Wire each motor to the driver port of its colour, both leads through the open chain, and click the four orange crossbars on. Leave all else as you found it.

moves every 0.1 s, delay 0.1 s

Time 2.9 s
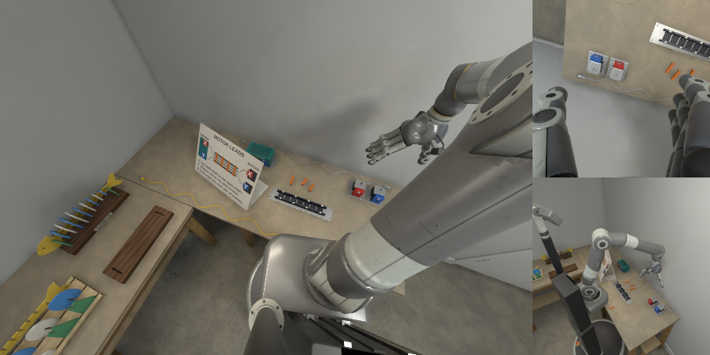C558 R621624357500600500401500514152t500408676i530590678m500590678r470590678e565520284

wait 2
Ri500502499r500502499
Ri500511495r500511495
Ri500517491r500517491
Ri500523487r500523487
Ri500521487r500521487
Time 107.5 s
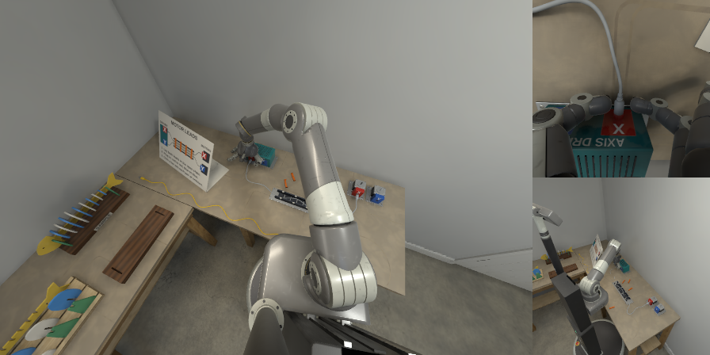C558 R474710414496600501407496535024t500475658i530621660m500522661r470624657e527582352

Ri500505496
hold
R500494499i500501499
R500483498
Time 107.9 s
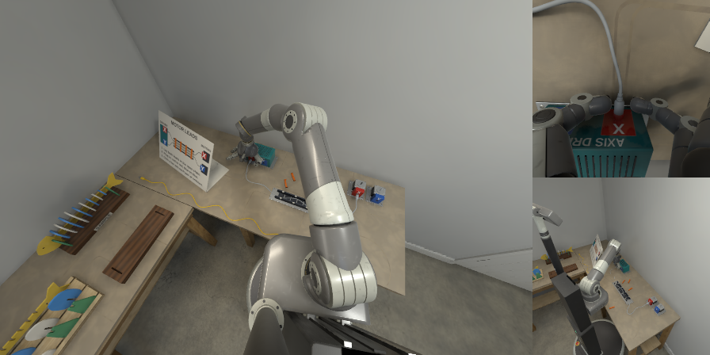C558 R475709413496600501407496535024t500475658i530625657m500522661r470624657e527581351

R502476489500503500500
R507477474500508500500
R514481463500513500500
R520486456500517500500
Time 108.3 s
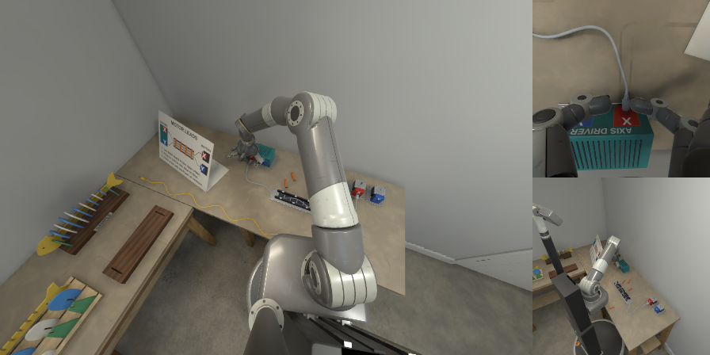C558 R478700403496600502411496546024t500475658i530625657m500522661r470624657e530567346

R524489453500520500500
R524489452499521500500
R523487452499520500500
R523486453499520500500
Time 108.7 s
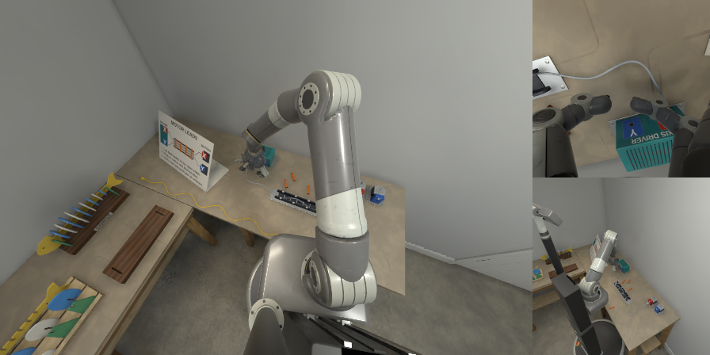C558 R488695382497600504430495571024t500475658i530625657m500522661r470624657e533549334

R523486453499520500500
R523487453499520500500
R524488453499520500500
R524490453499520500500
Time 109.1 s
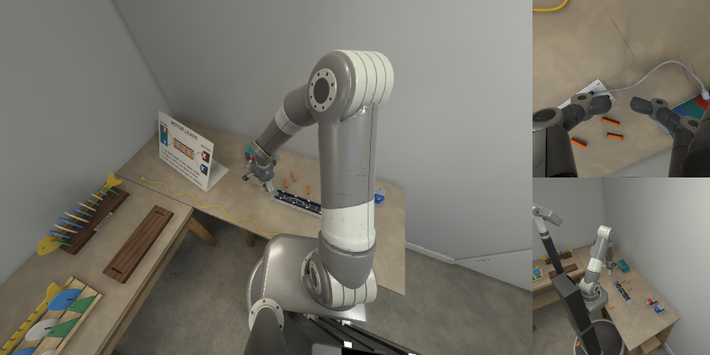C558 R499689362497600505456494589024t500475658i530625657m500522661r470624657e533535319

R521493457499518500500
R517497466499515499500
R511500479499509499500
R504501491
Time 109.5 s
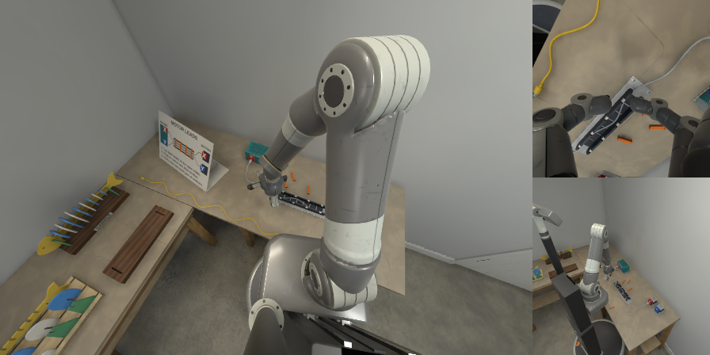C558 R506687347498600506477494597024t500475658i530625657m500522661r470624657e533528309

R501500498499501500500
R500500500
hold
B496500496
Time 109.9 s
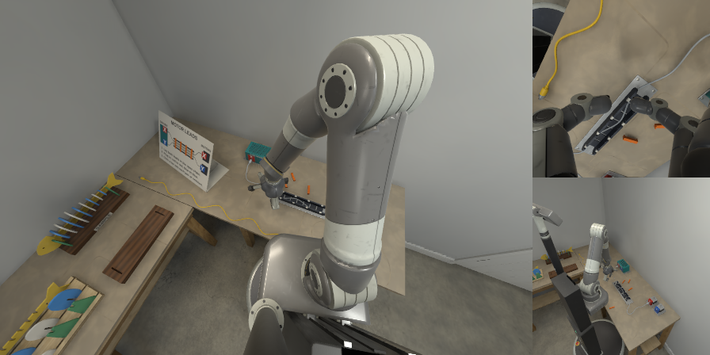C558 R506687346498600505478495597024t500475658i530625657m500522661r470624657e533528309

B485500484
B469501467
R501499498501500500500 B456502453
B449502446
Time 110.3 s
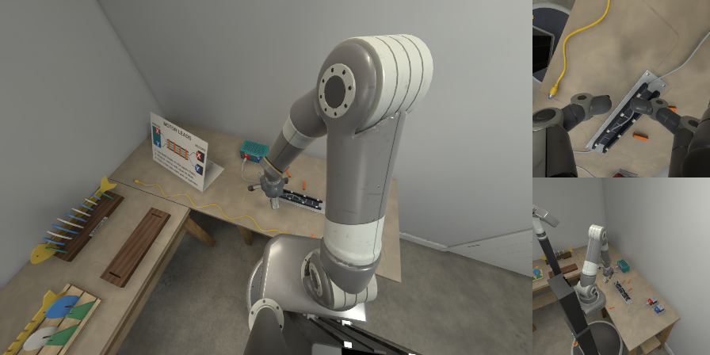C558 R507687346498600505478495597024t500475658i530625657m500522661r470624657e532528309

B448503445
R500500500 B451502448
B461502460
B474501473
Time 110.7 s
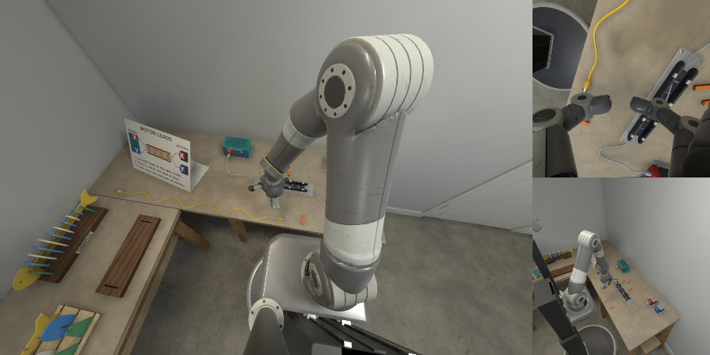C558 R507687347498600506478494597024t500475658i530625657m500522661r470624657e532528309

hold
R499501502
hold
hold
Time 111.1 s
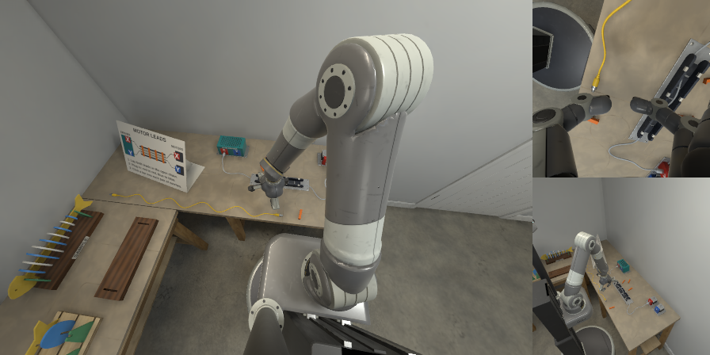C558 R507687346498600505478495597024t500475658i530625657m500522661r470624657e533528308

R501501498500501500500
R504510494500505500500
R507519487499510500500
R511528480498516500500
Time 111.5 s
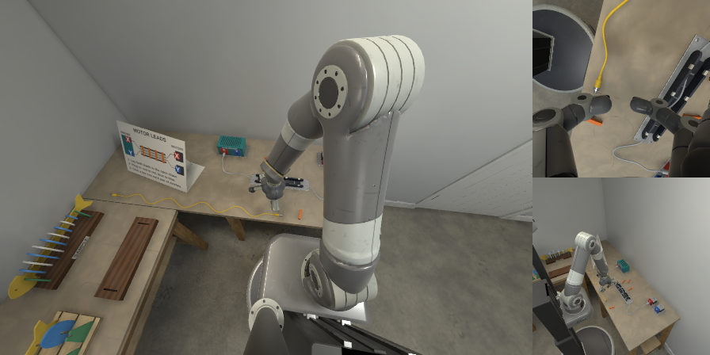C558 R508691343499600505486495599024t500475658i530625657m500522661r470624657e530530311

R513533477498519500500
R512529480499517500500
R510522484499512499500
R505511491500506499500
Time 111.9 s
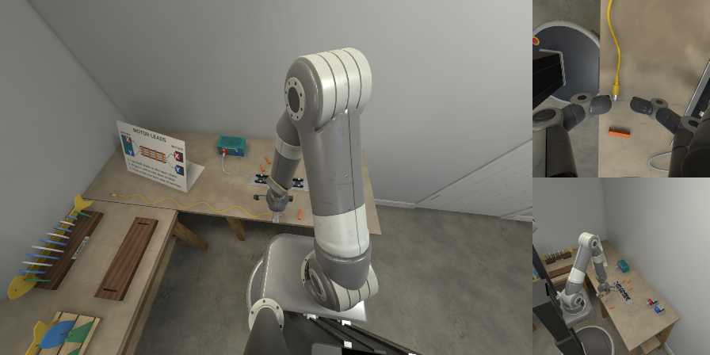C558 R513704335500600502511498599024t500475658i530625657m500522661r470624657e521537318

R502503497500502500500
hold
hold
R499511501
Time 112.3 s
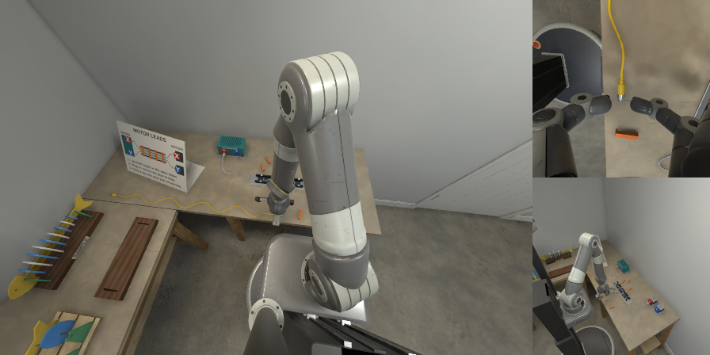C558 R514705334500600502513498599024t500475658i530625657m500522661r470624657e520538319

R499522501
R499525501
R499521501
R500516499
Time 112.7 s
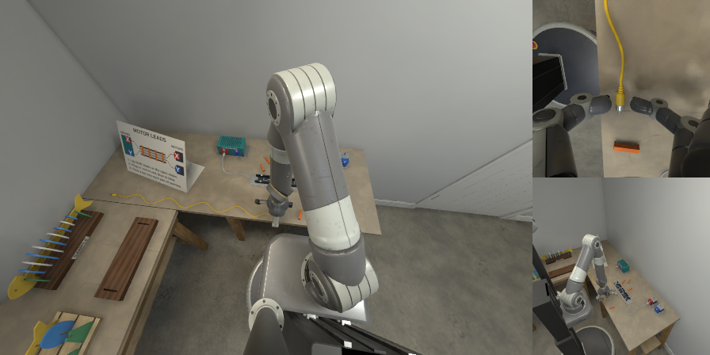C558 R513715334500600502512498599024t500475658i530625657m500522661r470624657e514547326

R501512500
R501507500
hold
Rt500500501
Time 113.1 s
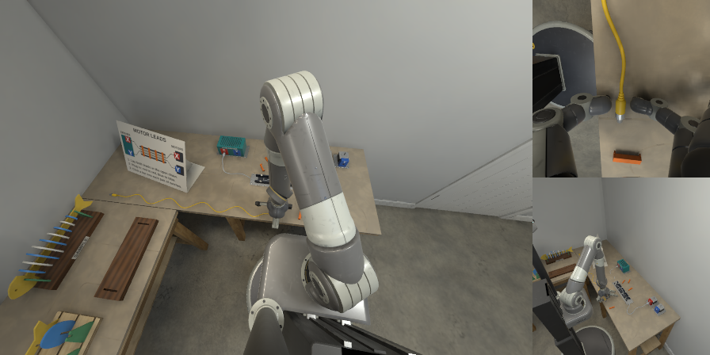C558 R514718334500600502512498599024t500475657i530625657m500522660r470624657e512550328

Rm500501500
Rt500504501m500496500
Rm500495500
Rt500504501
Rt500504500m500495500
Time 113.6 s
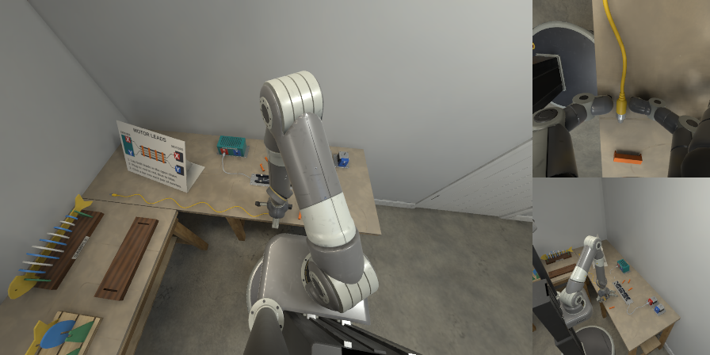C558 R514718334500600502512498599017t500478657i530625657m500518660r470624657e512550328

Rm500495500
Rt500503500m500495500
Rt500503500m500499500
Rt500501499i500499501m500496498r500500501
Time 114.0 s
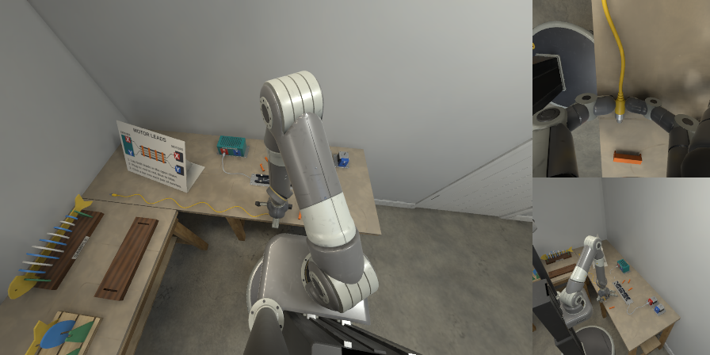C558 R514718334500600502512498599011t500481657i530625657m500515660r470624657e512550328

Rt500506496i500496504m500488493r500496503
Rt500510494i500493506m500480488r500493506
R500500500t500512494i500492507m500480488r500493506
R500497500t500513494i500490508m500480489r500492506
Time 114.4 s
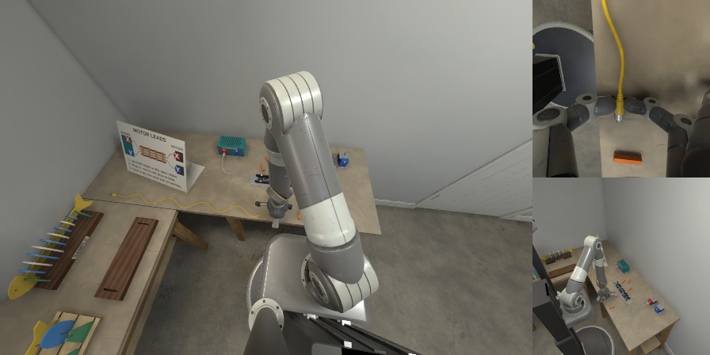C558 R514718334500600502512498599007t500482657i530618663m500512658r470619661e512550328

R500493500i500492506r500492506
R500489500t500514493i500493505r500492506
R500486500i500495503r500492505
R500484499i500497502r500492505
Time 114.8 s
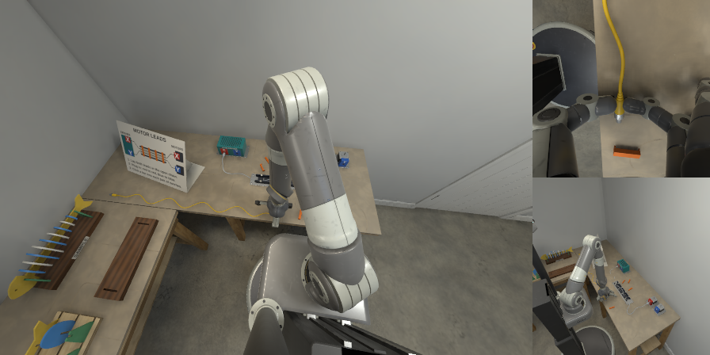C558 R514713334500600502512498599007t500482657i530609669m500512659r470610668e514546325

R500484499i500496503m500480488r500492505
R500490500i500495503r500492505
Ri500497502r500492504
Rt500513492i500500499
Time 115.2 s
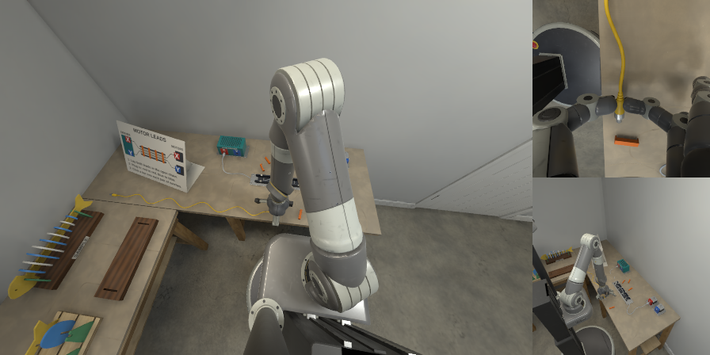C558 R513709334500600502512498599007t500482657i530604672m500512659r470601674e517542322

R500500500i500499500r500496502
Rr500496501
R499497505500500499500i500495503r500497501
R496493516499500498500i500494503m500480489
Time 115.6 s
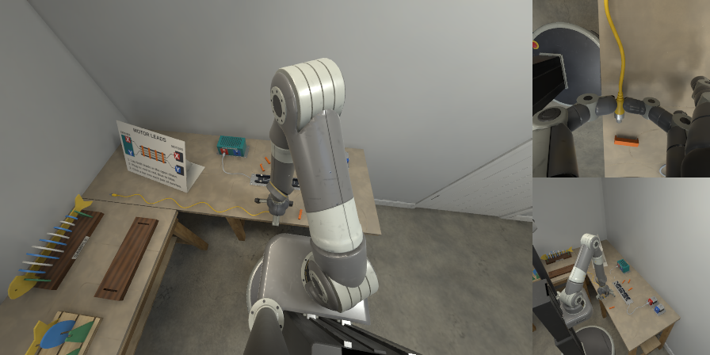C558 R513708335501600502512498599007t500482657i530603672m500512659r470595676e517541322

R493488529499500496500
R491484540499500495500
R489481547499500494500i500497501
R489480549499500494500
